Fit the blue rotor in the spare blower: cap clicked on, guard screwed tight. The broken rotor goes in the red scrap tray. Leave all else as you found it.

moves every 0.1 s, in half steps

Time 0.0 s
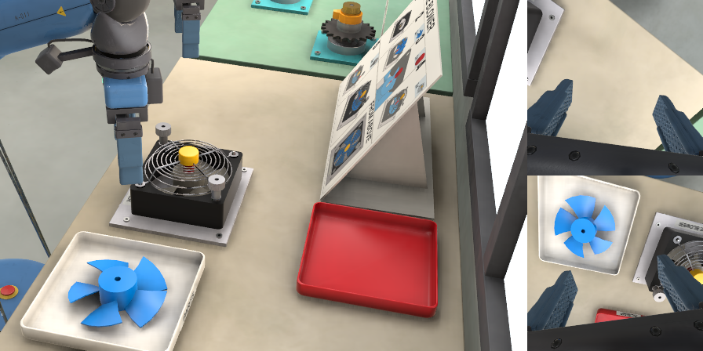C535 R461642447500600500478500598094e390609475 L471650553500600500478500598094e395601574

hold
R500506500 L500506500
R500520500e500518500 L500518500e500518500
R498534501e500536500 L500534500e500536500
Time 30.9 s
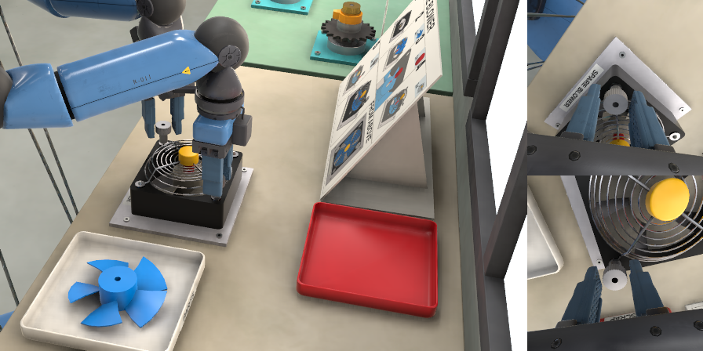C535 R490670473500600500536500593034e415620445 L465670509500600500597500524035e400620554

R500498500500616500500 L500498500500616500500
R500500500500616500500 L500500500500616500500
R500500500500616500500 L500500500500616500500
R500500500502614499500 L500500500500616500500
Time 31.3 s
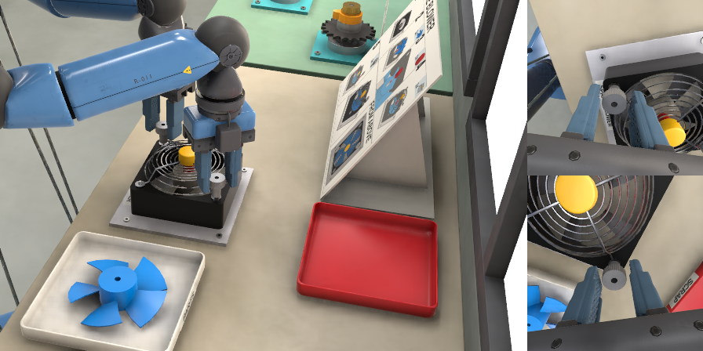C535 R490670473500600500595500530034e416620445 L466670509500600500579500439035e400620554

R500500500502606499466 L500500500499608498465
R500500500500566500500 L500500500499566498500
R500500500500522500500
hold
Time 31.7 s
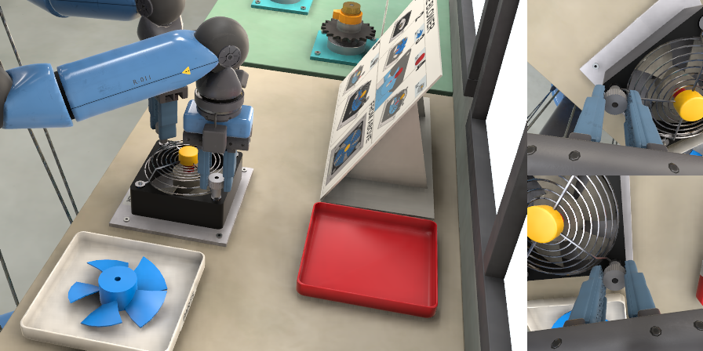C535 R490670473500600500599500490025e416620445 L465670509500600500549500413025e400620554

L502498499500500500500
hold
R502498499500492500500 L501498497500492500500
R502498499500450500500 L501498497500450500500
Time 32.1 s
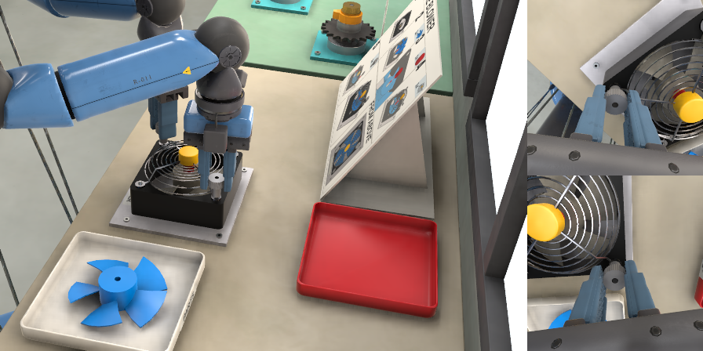C535 R490670473500600500600500498025e416620445 L465670509500600500556500417025e400620554

R502498499500406500500 L502498499500406500500
R502498499500388500500 L502498499500388500500
R502498499500384500500 L502498499500384500500
R500496500500384500500 L500496500500384500500
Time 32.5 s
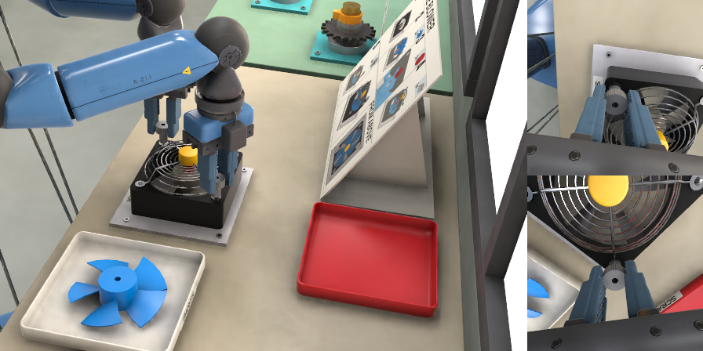C535 R490670473500600500567500574025e416620445 L465670509500600500599500488025e400620554

R500496500500384500500 L500496500500384500500
R500496500500384500500 L500496500500384500500
R502496499500384500500 L499496498500384500500
R502496499500384500500 L499496498500384500500
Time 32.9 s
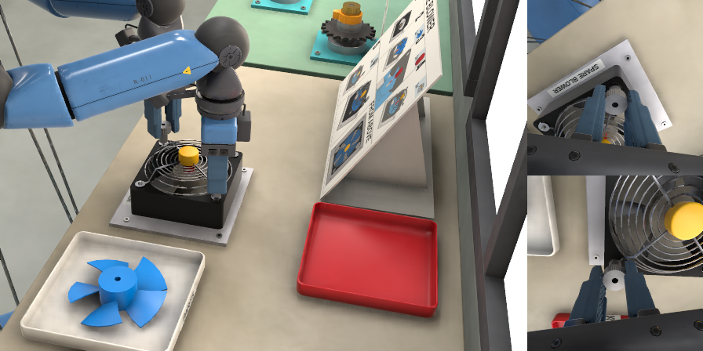C535 R490670473500600500484500599025e416620445 L466670509500600500572500570025e400620554

R502494499500384500500 L499494498500384500500
R502494499500384500500 L499494498500384500500
R502494499500384500500 L499494498500384500500
R502494499500384500500 L499494498500384500500
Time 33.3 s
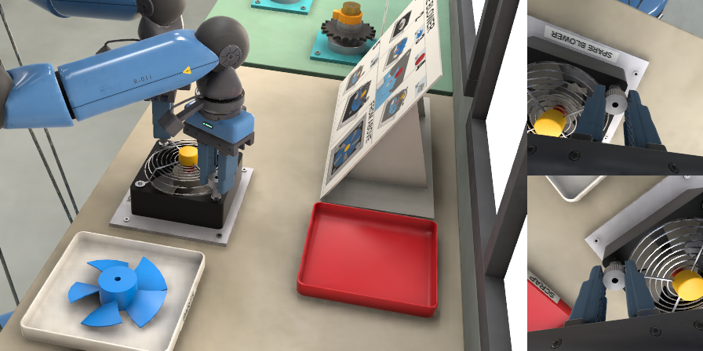C535 R490670473500600500413500549025e415620445 L466670509500600500490500600025e400620554

R502492499500384500500 L499492498499384498500
R502492499500384500500 L499492498499386498500
R502492499500384500500 L499492498500384500500
R502492499500384500500 L499492498500384500500
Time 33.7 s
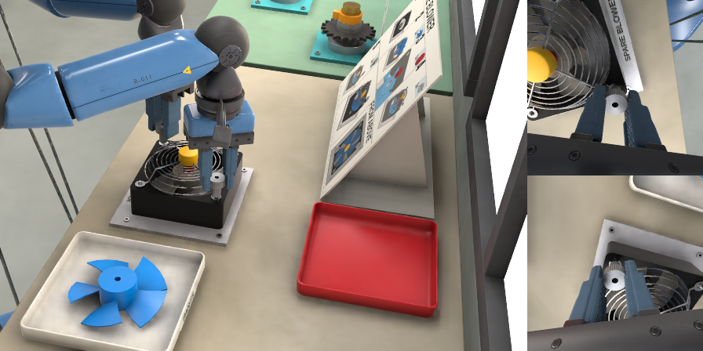C535 R490670473500600500407500463025e415620445 L466670509500600500416500555025e400620554

R502492499500384500500 L499492498499384498500
R502490499500384500500 L501490497499384498500
R502490499500384500500 L501490497500384500500
R502490499502384499500 L501490497499384498500
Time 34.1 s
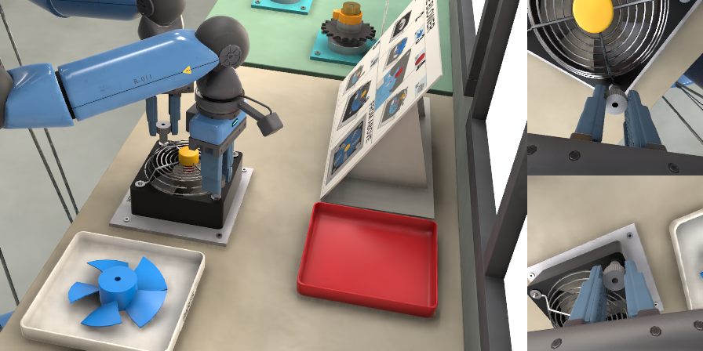C535 R490670473500600500471500404025e415620445 L465670509500600500405500469025e400620554

R502490499502394499500 L501490497499392498500
R502492499499434498500 L499492498500434500500
L499500498500478500500
hold
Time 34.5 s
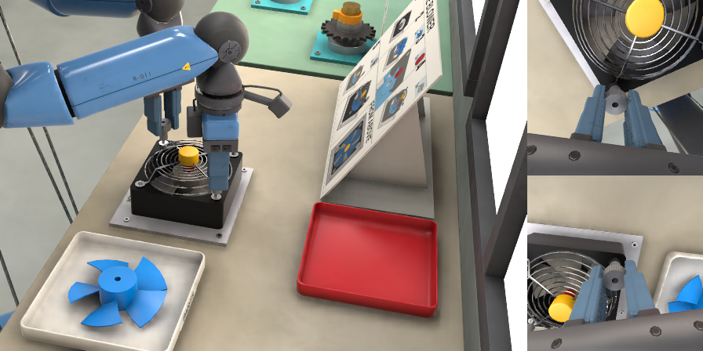C535 R490668473501600500511500401025e416619445 L466668508500600500425500433025e400620554

R500502500501500502500
hold
hold
R498498501 L501498502
R501492497500508500500 L501492506500506500500
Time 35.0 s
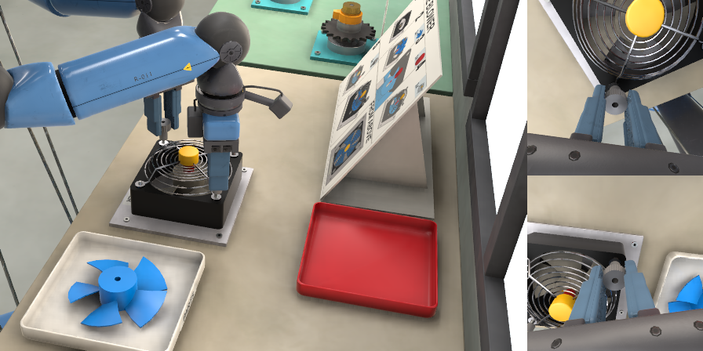C535 R490668473500600500512500401025e416620445 L466668509500600500425500433025e400620554

R507482480500542500500 L506480526500534500500
R515474459500580500500 L511474554500564500500
R523480440500594500500 L515488574500576500500
R528492426500594500500 L518508587502578499500
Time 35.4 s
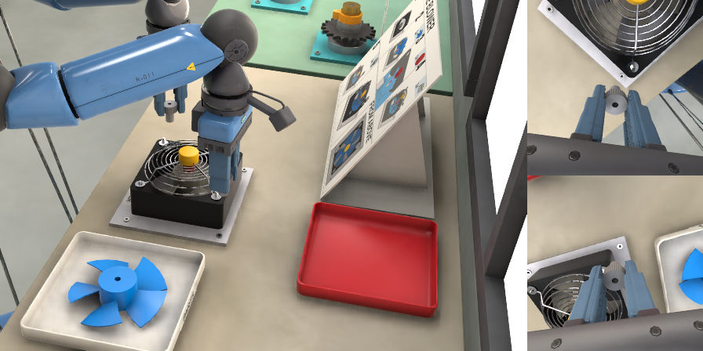C535 R493664464500600501462501408025e417619444 L468664519500600499405500469025e397619554

R530510420498596501500 L517540578502580499500
R529526423498596501500 L514570559502580499500
R523550440497598499500 L508580534502580499500
R515570461497598499500 L504570514502576499500
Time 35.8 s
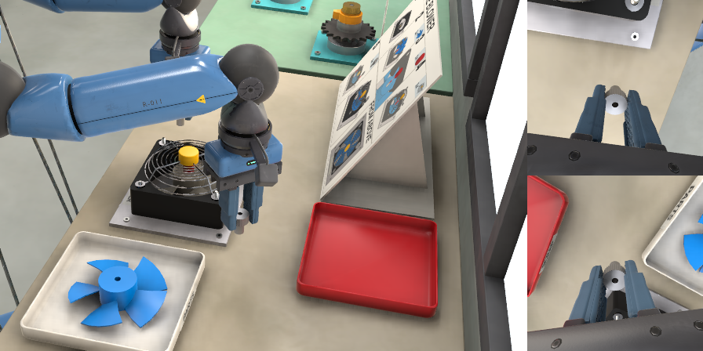C535 R500670448500600500409500459025e420619442 L471677532500600499404500530025e393619553

R509570479499598498500 L500548504502550499500
R502558492499594498500 L498526501
R499540498500560500500 L498516501
R500522500 L500514500500500500500
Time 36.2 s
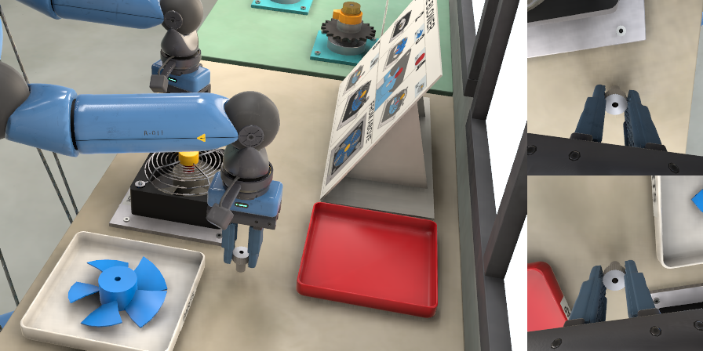C535 R501683445500600500402500521025e421619442 L471685533500600500413500550025e393619553

R500514500 L500508500
R500514500499500498500
R500510500
R501502502500500500500
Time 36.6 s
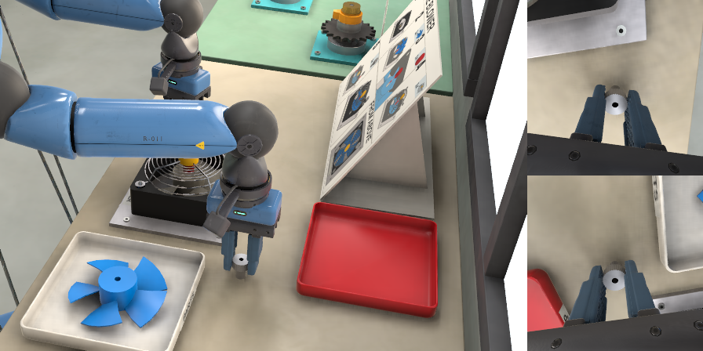C535 R501686445501600500403501523025e421619442 L471686533500600500413500550025e394619553

hold
R500502500
R500502500500500500515 L500502500500500500515
hold
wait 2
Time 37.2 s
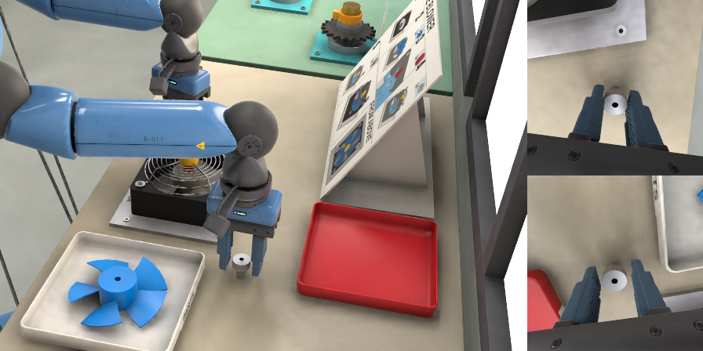C535 R501686446500600500403500523040e421619442 L471686533500600500413500550035e394619553

hold
hold
L497496499
L499482498
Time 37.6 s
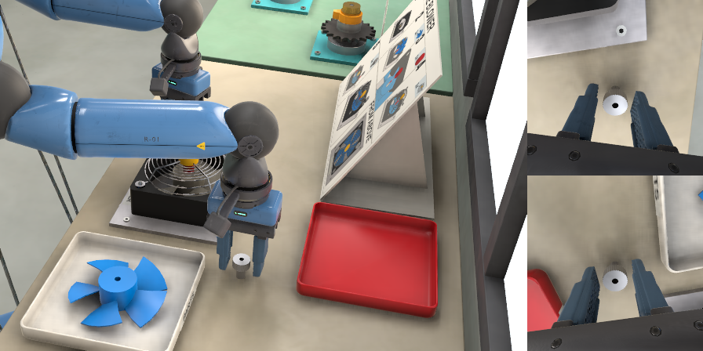C535 R501686446500600500403500523040e421619442 L471686533500600500413500550040e393619553

L500464500500504500500
L501442497500540500503
L503426489500582500504
L507422464500600500500
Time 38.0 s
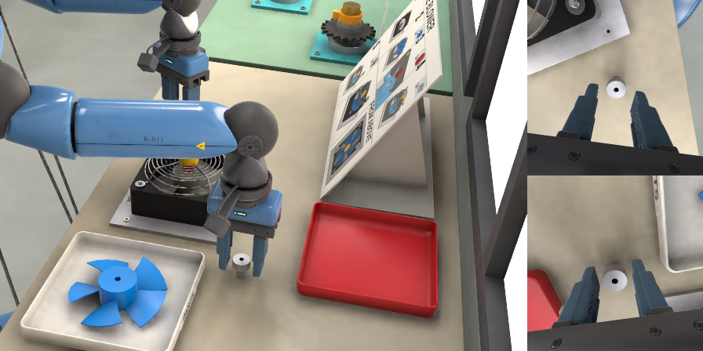C535 R501686446500600500403500523040e421619442 L471674532501600500433501575043e393619553

L510428434501604502500
L515456410501606502500
L518484395500606500504
L518498388500604500500
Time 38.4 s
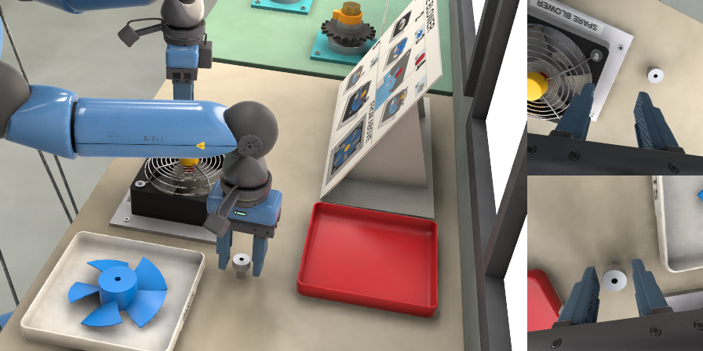C535 R501686446500600500403500523040e421619442 L474664514501600500508500600048e404620551

L518502388501604502500
L515508403499606503500
L511516424498600501500
L505520458497564499500
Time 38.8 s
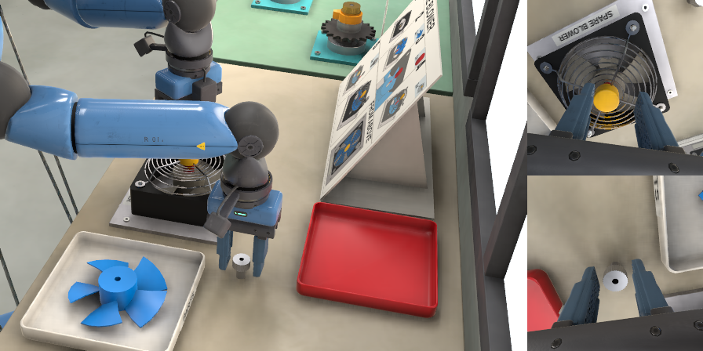C535 R501686445500600500403500523040e421619442 L477666493500600501577500564048e416619542

L502520487499522498503
L500520500
L498518501498500501500
L500510500
